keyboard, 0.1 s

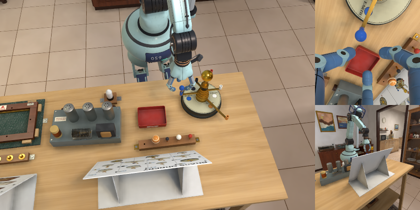R 92 937 674, 1 100 -1, 6 -1 -100, 43, tips 0 -30 147, 26 14 146, -26 15 147. Base. Camera 1128, 0 85 52, 100 0 0

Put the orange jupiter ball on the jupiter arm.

> a10 f4 s19 e1 z3
